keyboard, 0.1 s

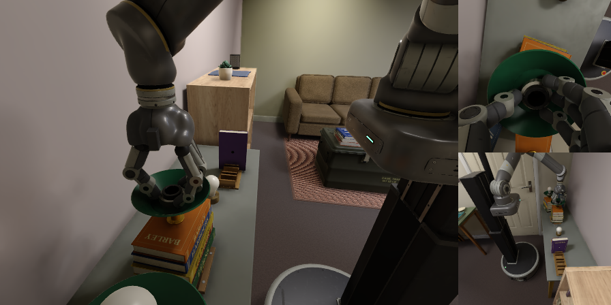R -114 271 354, 1 100 0, 100 -1 8, 47, tips 0 -33 175, 30 20 175, 0 37 178, -30 20 175. Base. Camera 510, 1 46 89, 100 -2 0

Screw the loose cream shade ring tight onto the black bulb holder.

> a2 f1 q4 z2 thumb 0 -2 0 index 0 1 0 middle 0 2 0 ring 0 2 0
